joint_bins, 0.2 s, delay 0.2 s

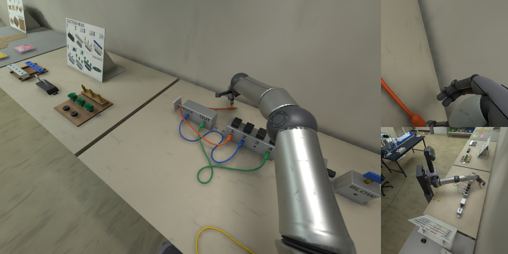R joints 107 14 31 42 -61 -36 25, 731 -205 901, 5 -15 -99, 100 -4 5, 32, tips 12 17 104, 20 62 105, 5 62 105, -8 34 55. Torso joints 714. Base. Head 0 49. Camera 130 -1 1384, 66 0 -75, 0 -100 0

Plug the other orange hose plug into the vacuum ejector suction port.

125 127 125 129 127 132 132 101 128 128 128 128 128 128 128 128 128 128 128 128 128 128 128 128 128 128
